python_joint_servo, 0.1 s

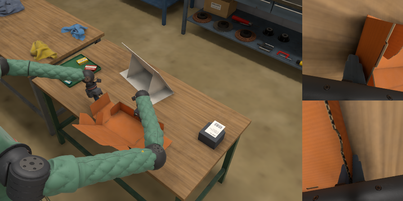R joints 63 24 -81 73 68 -80 -42, 881 -76 807, -1 2 -100, 100 1 -1, 3. L joints 65 47 -88 91 92 -61 40, 790 212 842, -4 -38 -92, 3 -92 38, 0. Torso joints 799. Base. Camera -76 -874 2251, 56 42 -71, 61 -79 1
right.servo_j([1.095, 0.417, -1.413, 1.271, 1.179, -1.392, -0.726])
right.gripper.move(0.003)
left.servo_j([1.139, 0.817, -1.528, 1.588, 1.602, -1.064, 0.692])
left.gripper.move(0.000)
torso.move(0.799)
base.move(0.000, 0.000, 0.000)

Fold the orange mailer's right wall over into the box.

right.servo_j([1.094, 0.411, -1.421, 1.265, 1.170, -1.394, -0.720])
right.gripper.move(0.000)
left.servo_j([1.210, 0.761, -1.557, 1.590, 1.591, -1.198, 0.794])
